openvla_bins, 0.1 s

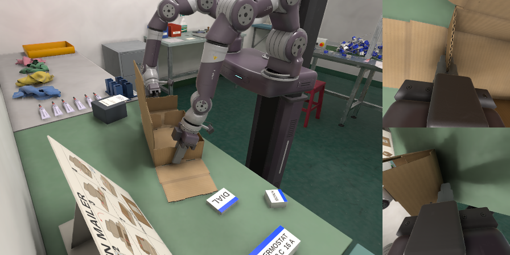R -151 -70 1089, 23 94 -25, -22 30 93, 0. L -53 109 844, -38 85 37, -31 -50 81, 7. Base. Camera 545, 2 -86 -51

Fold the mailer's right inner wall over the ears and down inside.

128 128 128 128 128 128 0 128 128 128 128 128 128 11 128 128 128
